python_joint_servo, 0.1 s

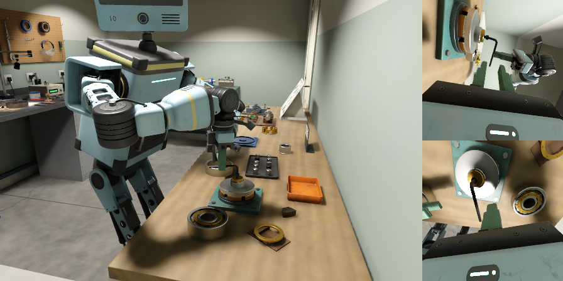R joints 97 43 -77 107 -97 97 29, 469 -205 136, 0 0 -100, 54 -84 0, 0. L joints 75 33 -99 116 -57 -29 22, 413 -72 119, 47 -88 0, 0 0 100, 26. Torso joints 468. Base. Camera 773 -982 478, -38 87 -30, 92 40 0
right.servo_j([1.685, 0.758, -1.344, 1.861, -1.693, 1.692, 0.505])
right.gripper.move(0.000)
left.servo_j([1.316, 0.579, -1.731, 2.029, -0.991, -0.507, 0.384])
left.gripper.move(0.026)
torso.move(0.468)
base.move(0.000, 0.000, 0.000)

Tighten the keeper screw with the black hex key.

right.servo_j([1.656, 0.760, -1.357, 1.866, -1.722, 1.666, 0.506])
left.servo_j([1.321, 0.580, -1.738, 2.037, -0.974, -0.521, 0.365])
